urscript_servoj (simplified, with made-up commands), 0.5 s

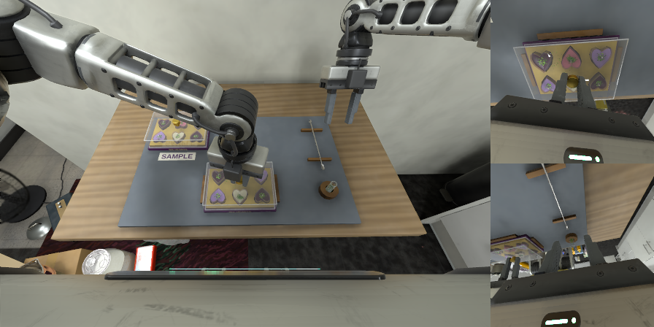R joints 98 30 -119 64 -58 98 -153, 458 -238 136, -50 -1 -87, 1 -100 0, 44. L joints 93 15 -112 114 -96 70 83, 317 14 73, 0 0 -100, -28 -96 0, 19. Torso joints 443. Base. Head 0 58. Camera 106 1 481, 53 0 -85, 0 -100 0
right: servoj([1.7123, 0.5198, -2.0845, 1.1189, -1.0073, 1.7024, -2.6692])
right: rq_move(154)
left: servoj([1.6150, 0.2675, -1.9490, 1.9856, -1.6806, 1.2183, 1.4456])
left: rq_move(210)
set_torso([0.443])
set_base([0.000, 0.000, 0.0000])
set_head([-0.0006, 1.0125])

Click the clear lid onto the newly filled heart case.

right: servoj([1.7190, 0.5216, -2.0827, 1.1218, -1.0054, 1.7087, -2.6669])
left: servoj([1.6405, 0.2644, -1.9566, 1.9952, -1.6586, 1.2099, 1.4491])
left: rq_move(255)
set_torso([0.440])
